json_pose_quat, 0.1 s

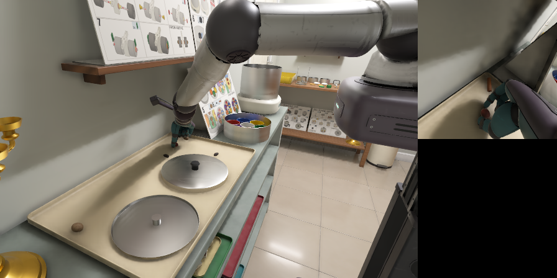R 660 -82 19, 23 8 -97, 33 -94 0, 10, tips 16 29 124, 16 64 125, 6 44 68, -10 41 60, -21 40 55. Base. Camera 199 620 400, 38 -84 -40, -90 -43 4
{"arm": {"position": [0.660, -0.082, 0.019], "rotation": [0.019, -0.979, -0.167, -0.120], "gripper": 0.010, "thumb": [0.016, 0.029, 0.124], "index": [0.016, 0.064, 0.125], "middle": [0.006, 0.044, 0.068], "ring": [-0.010, 0.041, 0.060], "little": [-0.021, 0.040, 0.055]}, "base": [0.000, 0.000, 0.000]}

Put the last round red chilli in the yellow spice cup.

{"arm": {"position": [0.660, -0.082, 0.020], "gripper": 0.013, "thumb": [0.016, 0.027, 0.124], "index": [0.016, 0.067, 0.125], "middle": [0.006, 0.043, 0.071], "ring": [-0.010, 0.041, 0.062], "little": [-0.021, 0.039, 0.057]}}
